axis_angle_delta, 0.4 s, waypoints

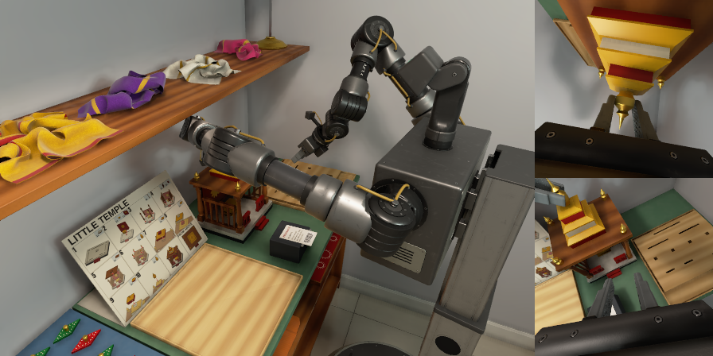R 488 -95 309, 64 -4 -77, -6 -100 0, 34. L 720 0 322, 3 -82 -58, 100 4 0, 29. Base. Camera -89 866 884, 51 -69 -51, -80 -60 0

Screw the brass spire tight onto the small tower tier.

right position: 0.0 0.0 0.0
left position: 0.0 -0.1 -0.1; rotation: 0.02 -0.01 -1.00 6.3; gripper: 2.4
base: 0.0 0.0 0.0
